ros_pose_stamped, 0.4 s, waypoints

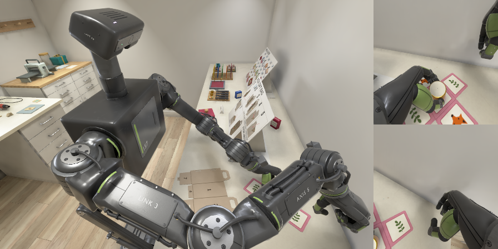R 663 -90 117, -6 -6 -100, 99 -9 -6, 14, tips 17 26 106, 17 67 108, 6 43 74, -10 40 66, -21 39 60. L 554 10 41, 33 -48 -81, -82 -58 1, 41, tips 14 -18 124, 24 -74 125, 6 -75 125, -10 -43 56, -22 -42 51. Base. Camera 359 -408 641, -24 77 -59, 97 24 -7
right_pose: {position: {x: 0.6634, y: -0.0903, z: 0.1174}, orientation: {x: 0.736, y: 0.676, z: -0.045, w: 0.002}}
right_gripper: {position: 0.0139}
right_thumb: {thumb_x: 0.0173, thumb_y: 0.0262, thumb_z: 0.1062}
right_index: {index_x: 0.0172, index_y: 0.0672, index_z: 0.1076}
right_middle: {middle_x: 0.0059, middle_y: 0.0431, middle_z: 0.0744}
right_ring: {ring_x: -0.0096, ring_y: 0.0400, ring_z: 0.0661}
right_little: {little_x: -0.0215, little_y: 0.0394, little_z: 0.0600}
left_pose: {position: {x: 0.5537, y: 0.0097, z: 0.0414}, orientation: {x: 0.846, y: -0.436, z: 0.269, w: 0.147}}
left_gripper: {position: 0.0411}
left_thumb: {thumb_x: 0.0144, thumb_y: -0.0185, thumb_z: 0.1243}
left_index: {index_x: 0.0239, index_y: -0.0742, index_z: 0.1249}
left_middle: {middle_x: 0.0058, middle_y: -0.0750, middle_z: 0.1253}
left_ring: {ring_x: -0.0102, ring_y: -0.0427, ring_z: 0.0560}
left_little: {little_x: -0.0219, little_y: -0.0421, little_z: 0.0509}
base: {forward: 0.0000, left: 0.0000, turn_left: 0.000}

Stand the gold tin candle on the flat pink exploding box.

right_pose: {position: {x: 0.6626, y: -0.0902, z: 0.1169}, orientation: {x: 0.732, y: 0.679, z: -0.048, w: 0.001}}
right_gripper: {position: 0.0137}
right_index: {index_x: 0.0168, index_y: 0.0676, index_z: 0.1079}
right_middle: {middle_x: 0.0058, middle_y: 0.0431, middle_z: 0.0741}
right_ring: {ring_x: -0.0098, ring_y: 0.0403, ring_z: 0.0663}
right_little: {little_x: -0.0207, little_y: 0.0391, little_z: 0.0592}
left_pose: {position: {x: 0.5519, y: 0.0070, z: 0.0315}, orientation: {x: 0.848, y: -0.436, z: 0.264, w: 0.145}}
left_gripper: {position: 0.0267}
left_thumb: {thumb_x: 0.0150, thumb_y: -0.0199, thumb_z: 0.1243}
left_index: {index_x: 0.0239, index_y: -0.0737, index_z: 0.1249}
left_middle: {middle_x: 0.0058, middle_y: -0.0745, middle_z: 0.1253}
left_ring: {ring_x: -0.0105, ring_y: -0.0422, ring_z: 0.0559}
left_little: {little_x: -0.0208, little_y: -0.0403, little_z: 0.0522}
base: {forward: 0.0000, left: -0.0001, turn_left: 0.000}
